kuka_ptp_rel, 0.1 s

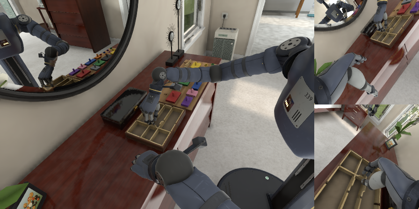R joints 55 25 -43 76 74 -75 -37, 619 -96 850, 1 4 -100, 36 93 4, 12, tips 15 33 125, 24 60 126, 7 61 125, -10 42 57, -22 42 52. L joints 101 63 -101 109 -90 51 -173, 539 226 951, 0 0 -100, -77 64 0, 96, tips 15 12 123, 21 -106 124, 4 -106 125, -13 -107 122, -28 -104 102. Torso joints 628. Base. Camera 443 475 1461, 19 -73 -65, -98 -18 -9

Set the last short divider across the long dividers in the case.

R: PTP_REL {A1 -1.18, A2 3.01, A3 1.14, A4 2.85, A5 -0.08, A6 0.39, A7 2.50}
R: GRIP(18.1)
R: SET_ring({ring_x 0.0, ring_y -0.1, ring_z 3.8})
R: SET_little({little_x 0.9, little_y -1.1, little_z 3.7})
